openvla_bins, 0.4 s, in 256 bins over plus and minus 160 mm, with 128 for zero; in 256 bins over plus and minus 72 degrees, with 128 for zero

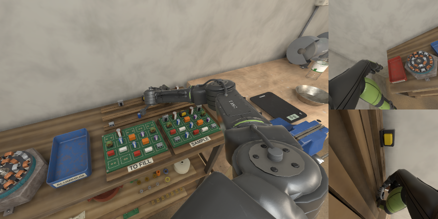R 33 -62 846, 71 25 66, -38 -65 66, 13, tips 15 27 124, 16 66 125, 6 43 73, -10 40 65, -21 39 59. L -569 156 147, 0 73 69, 66 51 -54, 96, tips 15 12 123, 21 -106 124, 4 -106 125, -13 -107 122, -28 -104 102. Base. Head -42 43. Camera 545, 0 -73 -69

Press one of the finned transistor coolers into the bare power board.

128 128 128 128 128 128 0 128 125 129 128 131 129 128 128 125 128 128 126 128 128 126 128 128 128 128 128 128 255 128 128 128 128 128 128 128 128 128 128 128 128 128 128 128 128 128 128 128 128
